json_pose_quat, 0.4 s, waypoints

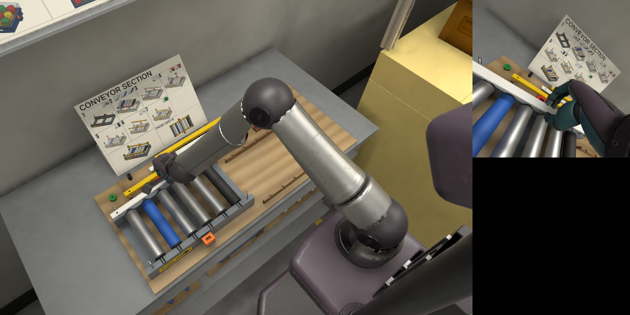R 608 258 151, 6 0 -100, 100 1 6, 13, tips 14 33 124, 24 61 125, 6 61 125, -10 43 56, -22 41 51. Base. Camera 8 420 1130, 44 -33 -83, -61 -79 -1
{"arm": {"position": [0.608, 0.258, 0.151], "rotation": [0.022, 0.703, 0.710, 0.023], "gripper": 0.013, "thumb": [0.014, 0.033, 0.124], "index": [0.024, 0.061, 0.125], "middle": [0.006, 0.061, 0.125], "ring": [-0.010, 0.043, 0.056], "little": [-0.022, 0.041, 0.051]}, "base": [0.000, 0.000, 0.000]}

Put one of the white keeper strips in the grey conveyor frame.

{"arm": {"position": [0.632, 0.258, 0.158], "rotation": [0.022, 0.703, 0.711, 0.022], "gripper": 0.000, "thumb": [0.017, 0.054, 0.116], "index": [0.022, 0.049, 0.121], "middle": [0.005, 0.052, 0.120], "ring": [-0.011, 0.043, 0.056], "little": [-0.021, 0.041, 0.051]}}
